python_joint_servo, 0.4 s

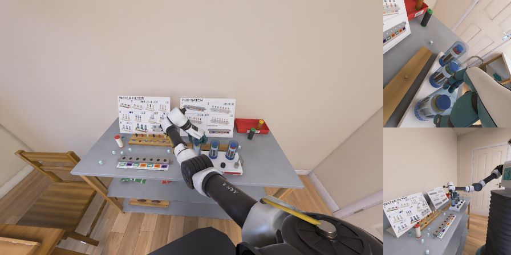R joints 52 -7 43 -38 -113 115, 556 -267 157, -1 -1 -100, -47 -88 1, 51, tips 16 12 125, 24 79 126, 7 79 126, -10 43 56, -22 42 51. Torso joints 461. Base. Head -22 40. Camera 71 -35 723, 71 -29 -64, -38 -93 0
arm.servo_j([0.904, -0.120, 0.746, -0.664, -1.980, 2.000])
arm.gripper.move(0.051)
arm.move_thumb(0.016, 0.012, 0.125)
arm.move_index(0.024, 0.079, 0.126)
arm.move_middle(0.007, 0.079, 0.126)
arm.move_ring(-0.010, 0.043, 0.056)
arm.move_little(-0.022, 0.042, 0.051)
torso.move(0.461)
base.move(0.000, 0.000, 0.000)
head.move(-0.386, 0.698)

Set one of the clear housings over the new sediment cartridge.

arm.servo_j([0.708, -0.143, 1.095, -0.776, -1.815, 1.499])
arm.gripper.move(0.066)
arm.move_thumb(0.015, 0.007, 0.125)
arm.move_index(0.024, 0.087, 0.126)
arm.move_middle(0.007, 0.087, 0.126)
arm.move_ring(-0.010, 0.041, 0.060)
arm.move_little(-0.022, 0.040, 0.053)
head.move(-0.387, 0.698)
